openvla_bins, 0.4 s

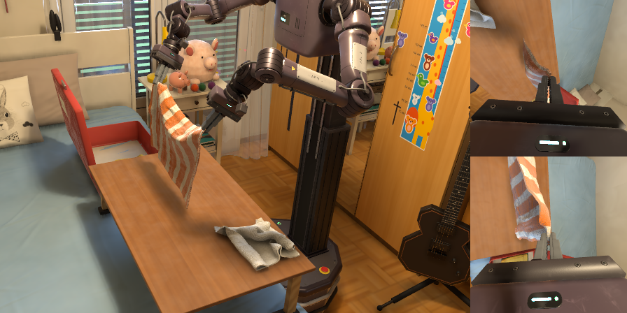R -276 -266 1729, -34 93 -12, -68 -33 -66, 4. L -84 -89 1438, -62 66 43, -78 -45 -43, 3. Base. Camera 1751, 6 -87 -49

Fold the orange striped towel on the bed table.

143 126 144 124 125 140 4 140 127 142 118 127 136 14 128 128 128
